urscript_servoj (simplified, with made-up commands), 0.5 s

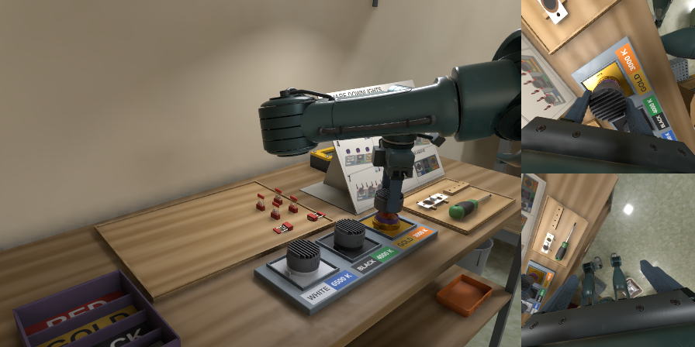R joints 117 36 -92 105 -65 98 -109, 399 -119 312, 0 0 -100, 0 -100 0, 110. L joints 34 76 -44 132 -105 91 140, 320 309 80, 1 0 -100, -100 1 -1, 58. Torso joints 398. Base. Camera -494 521 447, 93 7 -37, 8 -100 1
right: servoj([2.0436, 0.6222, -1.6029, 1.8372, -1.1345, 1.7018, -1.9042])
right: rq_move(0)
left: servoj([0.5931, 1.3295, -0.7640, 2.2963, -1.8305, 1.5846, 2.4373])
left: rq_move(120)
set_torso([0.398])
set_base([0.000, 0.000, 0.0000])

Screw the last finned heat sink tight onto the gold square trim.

left: servoj([0.5756, 1.3218, -0.7748, 2.2899, -1.8540, 1.5675, 2.4766])
left: rq_move(134)
set_base([0.000, 0.000, -0.0005])
